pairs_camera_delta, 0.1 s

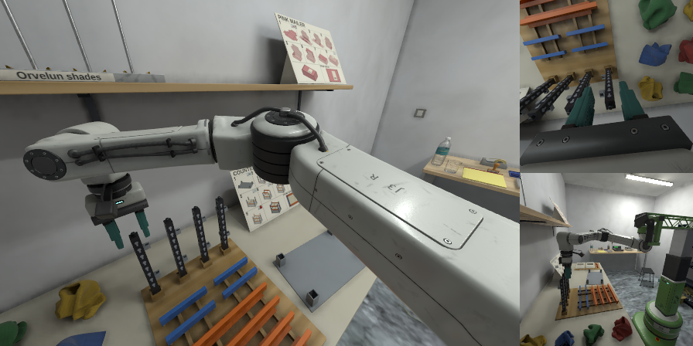R -303 149 424, 1 90 43, -75 29 -60, 42. Base. Head -41 26. Camera 622, 0 -90 -44

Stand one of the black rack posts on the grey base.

position x=-26 y=-15 z=+22 rotation rx=+0.3 ry=-0.2 rz=+0.3 | base forward=+0 left=+0 turn_left=+0.0
